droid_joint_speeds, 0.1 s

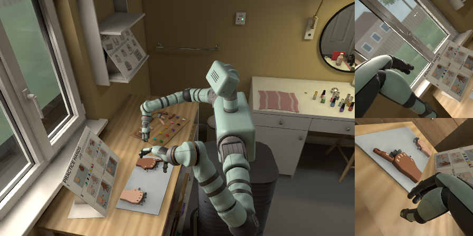R joints 45 57 -40 86 119 -77 -34, 501 -240 857, -1 1 -100, 20 98 0, 23, tips 13 21 105, 18 57 106, 3 57 106. L joints -3 83 62 123 131 -90 37, 355 363 1250, 38 -18 -91, -82 38 -42, 81, tips 13 10 103, 18 -89 104, 3 -90 105. Torso joints 253. Base. Camera 220 1045 1930, 5 -82 -58, -100 -5 -3

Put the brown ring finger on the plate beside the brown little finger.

[0.13, -0.09, 0.13, -0.87, 0.09, -0.03, -0.25, 0.72, 0.000, 0.000, 0.000, 0.000, 0.000, 0.000, 0.000, 0.000, 0.000, 0.00, 0.00, 0.00, 0.00, 0.00, 0.00, 0.00, 0.00, 0.000, 0.000, 0.000, 0.000, 0.000, 0.000, 0.000, 0.000, 0.000, 0.000, 0.000, 0.000, 0.00]
